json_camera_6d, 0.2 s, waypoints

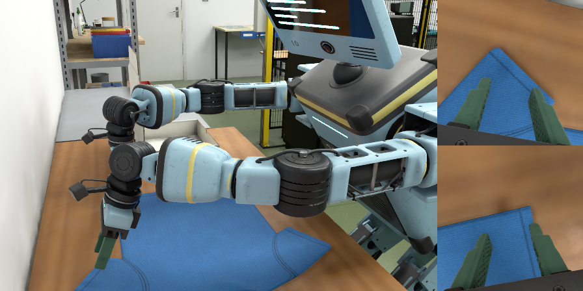R -265 109 1150, -8 94 33, -27 -34 90, 44. L -233 217 843, -36 91 23, -27 -33 90, 45. Base. Camera 561, 0 -94 -35
{"right": {"position": [-0.265, 0.109, 1.150], "rotation": [-0.959, 0.018, -0.281, -0.270, -0.340, 0.901], "gripper": 0.044}, "left": {"position": [-0.233, 0.217, 0.843], "rotation": [-0.893, -0.262, -0.365, -0.272, -0.332, 0.903], "gripper": 0.045}, "base": [0.000, 0.000, 0.000]}

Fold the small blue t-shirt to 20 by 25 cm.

{"right": {"position": [-0.268, 0.117, 1.149], "rotation": [-0.959, 0.017, -0.282, -0.271, -0.341, 0.900], "gripper": 0.044}, "left": {"position": [-0.242, 0.226, 0.842], "rotation": [-0.893, -0.261, -0.365, -0.272, -0.332, 0.903], "gripper": 0.045}, "base": [0.000, 0.000, 0.000]}
